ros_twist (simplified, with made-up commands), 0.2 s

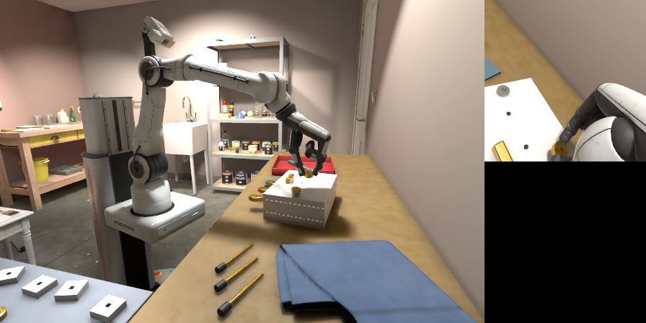R 647 163 144, 0 -2 -100, 82 58 -1, 8, tips 22 47 176, 22 90 178, 9 63 89, -14 60 79, -31 60 72. Base. Camera 931 -649 385, -54 81 -24, 84 55 -2

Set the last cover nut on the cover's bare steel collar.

twist: {linear: {x: -0.044, y: 0.190, z: 0.001}, angular: {x: 0.03, y: -0.01, z: 0.68}}
gripper: {position: 0.000}
thumb: {thumb_x: 0.000, thumb_y: 0.000, thumb_z: 0.000}
index: {index_x: 0.000, index_y: 0.000, index_z: 0.000}
middle: {middle_x: 0.000, middle_y: 0.000, middle_z: 0.000}
ring: {ring_x: 0.000, ring_y: 0.000, ring_z: 0.000}
little: {little_x: 0.000, little_y: 0.000, little_z: 0.000}
cmd_vel: {linear: {x: 0.000, y: 0.000}, angular: {z: 0.00}}
